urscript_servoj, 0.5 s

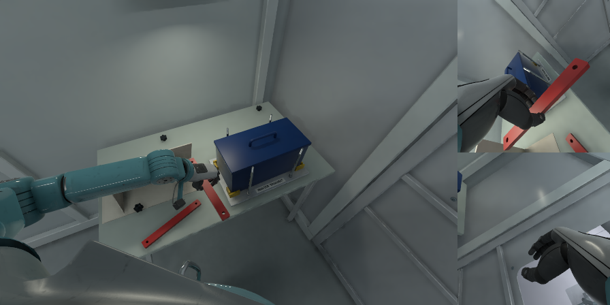R joints -17 45 16 129 10 -54 24, 433 -444 1103, 43 -31 -84, 89 -1 46, 30, tips 15 24 124, 21 69 125, 4 69 125. L joints 24 51 -53 114 30 -51 14, 402 201 935, 10 12 -99, -75 66 0, 23, tips 15 -29 124, 21 -67 125, 4 -67 125. Torso joints 459. Base. Head 18 50. Camera 100 24 1512, 61 20 -77, 31 -95 0
servoj([-0.3027, 0.7800, 0.2784, 2.2548, 0.1769, -0.9358, 0.4269]) # right
rq_move(176) # right
set_thumb([0.015, 0.024, 0.124]) # right
set_index([0.021, 0.069, 0.125]) # right
set_middle([0.004, 0.069, 0.125]) # right
servoj([0.4128, 0.8900, -0.9260, 1.9952, 0.5200, -0.8832, 0.2433]) # left
rq_move(194) # left
set_thumb([0.015, -0.029, 0.124]) # left
set_index([0.021, -0.067, 0.125]) # left
set_middle([0.004, -0.067, 0.125]) # left
set_torso([0.459])
set_base([0.000, 0.000, 0.0000])
set_head([0.3129, 0.8724])

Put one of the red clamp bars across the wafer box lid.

servoj([-0.3027, 0.7801, 0.2784, 2.2539, 0.1771, -0.9351, 0.4268]) # right
set_middle([0.005, 0.068, 0.125]) # right
servoj([0.5870, 0.7627, -0.9456, 1.8449, 0.6475, -0.9489, 0.1257]) # left
rq_move(234) # left
set_thumb([0.016, -0.045, 0.119]) # left
set_index([0.020, -0.058, 0.122]) # left
set_middle([0.004, -0.060, 0.123]) # left
set_base([0.000, 0.000, 0.0001])
